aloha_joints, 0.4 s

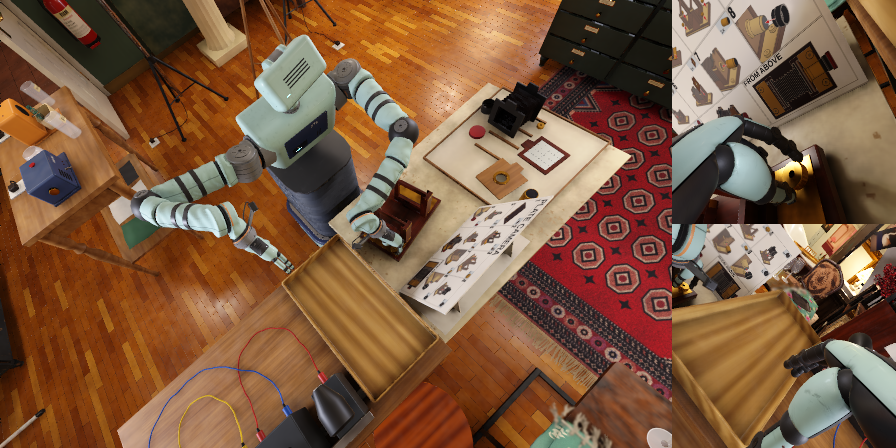R joints 111 120 -73 130 -103 74 -170, 458 -342 254, 0 0 -100, 99 17 0, 81, tips 13 -10 103, 18 89 104, 3 90 105. L joints 109 19 -88 75 95 -109 149, 608 -40 47, -1 0 -100, -85 -53 0, 3, tips 1 -29 105, 26 -53 106, 6 -38 58. Torso joints 109. Base. Camera 872 -261 1037, -43 12 -89, 63 75 -20
[1.899, 0.338, -1.545, 1.306, 1.654, -1.906, 2.603, 0.04, 0.001, -0.029, 0.105, 0.026, -0.053, 0.106, 0.006, -0.038, 0.058, 1.933, 2.088, -1.280, 2.277, -1.801, 1.292, -2.960, 1.00, 0.013, -0.010, 0.103, 0.018, 0.089, 0.104, 0.003, 0.090, 0.105, 0.109, 0.000, 0.000, 0.000]

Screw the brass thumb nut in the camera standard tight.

[1.899, 0.338, -1.545, 1.307, 1.653, -1.905, 2.603, 0.19, 0.008, -0.021, 0.105, 0.017, -0.061, 0.106, 0.006, -0.038, 0.057, 1.933, 2.088, -1.280, 2.277, -1.800, 1.292, -2.960, 1.00, 0.013, -0.010, 0.103, 0.018, 0.089, 0.104, 0.003, 0.090, 0.105, 0.109, 0.000, 0.000, 0.000]
